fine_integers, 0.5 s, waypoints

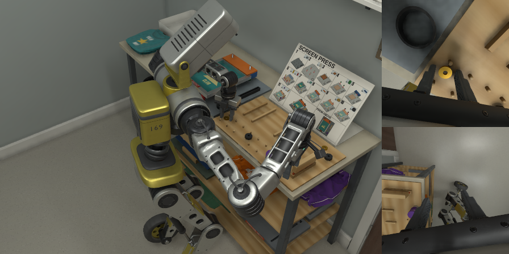R 299 -389 1056, 0 0 -100, -83 -56 0, 60. L 328 177 822, 0 0 -100, 63 -77 0, 38. Base. Camera -311 -1139 2051, 25 71 -66, 94 -34 -1
29875,-38915,105572,27693,-14784,-45,5978,32819,17718,82196,29585,10550,-22,3772,0,0,0

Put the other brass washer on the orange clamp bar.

29876,-38916,105574,27692,-14783,-44,5978,32808,17716,83801,29585,10550,-18,1764,0,-3,-4
